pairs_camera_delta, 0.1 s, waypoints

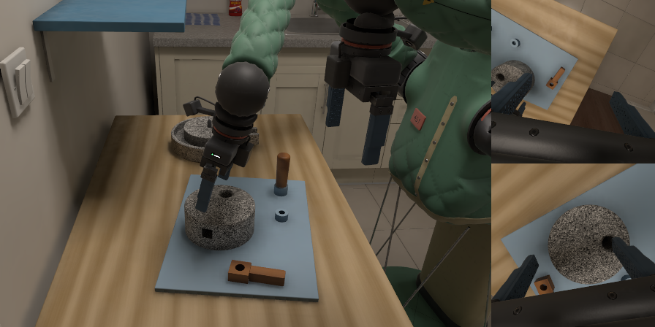R -60 46 829, -26 80 54, 30 -47 83, 104. L 149 -40 626, -3 87 49, 24 49 -84, 110. Camera 571, 3 -87 -49

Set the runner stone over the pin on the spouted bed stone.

R: position x=+1 y=+5 z=+2 rotation rx=-0.1 ry=-0.3 rz=-0.1 | L: position x=+1 y=+0 z=+0 rotation rx=-0.1 ry=+0.0 rz=+0.1
